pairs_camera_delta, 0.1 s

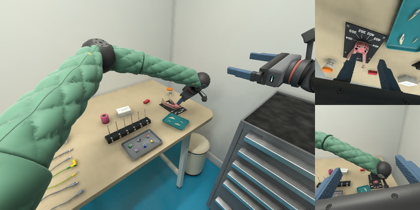R 277 -135 453, -54 -40 74, 81 -49 33, 110. L 152 -23 897, -37 50 78, -72 38 -58, 44. Camera 1371, 0 -84 -55

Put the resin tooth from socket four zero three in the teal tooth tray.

R: position x=+0 y=+0 z=+0 rotation rx=+0.0 ry=+0.0 rz=+0.0 | L: position x=-2 y=+2 z=+4
